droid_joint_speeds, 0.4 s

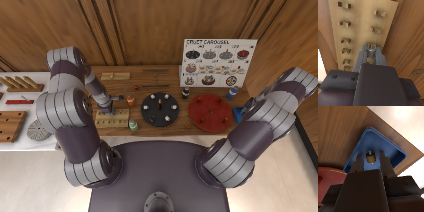R joints 47 69 7 76 0 28 -1, 384 -531 21, 0 -1 -100, -71 -70 0, 40. L joints 16 41 40 88 1 11 75, 395 285 29, -1 0 -100, 100 3 -1, 21. Torso joints 782. Base. Head 0 62. Camera 7 -1 839, 47 0 -88, 0 -100 0

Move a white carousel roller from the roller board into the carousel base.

[0.00, -0.21, 0.01, 0.15, 0.00, 0.05, 0.00, 0.58, 0.00, -0.09, -0.01, 0.06, -0.01, 0.04, 0.01, 0.81, 0.001, 0.000, 0.000, 0.000, 0.00, 0.00]
